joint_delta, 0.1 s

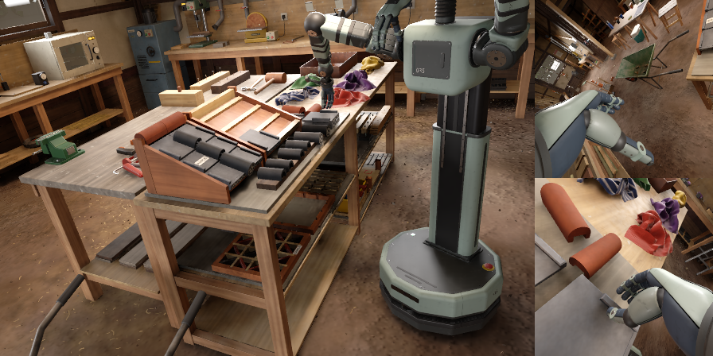R joints 125 45 -74 115 -23 3 88, 58 -610 892, 29 -1 -96, -86 -43 -26, 25, tips 13 21 104, 18 58 105, 3 58 105, -10 58 102. L joints 158 15 53 81 67 -33 -26, 519 117 1313, 0 0 -100, -100 0 0, 81, tips 13 10 103, 18 -89 104, 3 -89 105, -11 -90 102. Torso joints 775. Base. Camera 1429 808 1516, -51 -74 -44, -78 61 -14

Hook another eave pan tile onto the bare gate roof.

R483522537488521516510499t500500500i500500500m500500500r500500500 L500501500500500500500500 B500500500
